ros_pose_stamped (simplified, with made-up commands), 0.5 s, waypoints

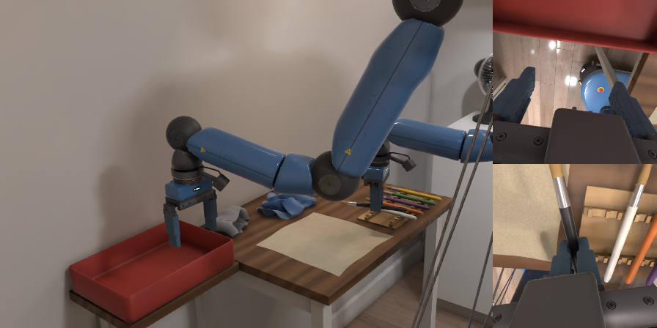R 383 -133 63, 0 -1 -100, 34 -94 1, 11. L 504 409 156, 0 0 -100, 0 -100 0, 94. Base. Camera -393 1121 702, 67 -66 -33, -71 -70 -5
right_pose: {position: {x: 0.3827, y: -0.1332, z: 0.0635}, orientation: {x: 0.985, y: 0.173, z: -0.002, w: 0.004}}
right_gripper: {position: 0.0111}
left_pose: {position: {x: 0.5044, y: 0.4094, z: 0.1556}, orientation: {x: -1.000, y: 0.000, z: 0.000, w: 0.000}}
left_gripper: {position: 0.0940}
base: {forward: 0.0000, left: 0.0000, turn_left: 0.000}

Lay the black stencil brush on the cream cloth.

right_pose: {position: {x: 0.3907, y: -0.0609, z: 0.0687}, orientation: {x: 0.890, y: 0.456, z: -0.003, w: -0.001}}
right_gripper: {position: 0.0084}
base: {forward: -0.0001, left: -0.0002, turn_left: 0.000}
